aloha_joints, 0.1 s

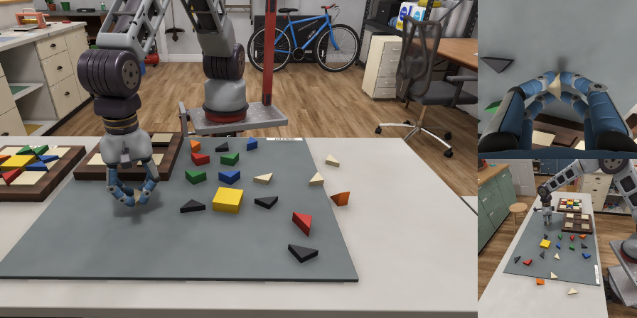R joints 30 38 88 1 54 55, 840 -311 52, 0 1 -100, 8 -100 -1, 5, tips 19 -10 146, 18 11 146, -18 12 146, -18 -11 146. Torso joints 345. Camera 1404 -242 443, -83 22 -50, 26 97 0
[0.529, 0.668, 1.535, 0.009, 0.942, 0.957, 0.04, 0.019, -0.010, 0.146, 0.018, 0.011, 0.146, -0.018, 0.012, 0.146, -0.018, -0.011, 0.146, 0.345]

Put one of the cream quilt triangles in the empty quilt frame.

[0.590, 0.577, 1.643, 0.031, 0.926, 0.534, 0.00, 0.018, -0.002, 0.143, 0.018, -0.001, 0.141, -0.018, 0.000, 0.140, -0.018, 0.002, 0.140, 0.345]
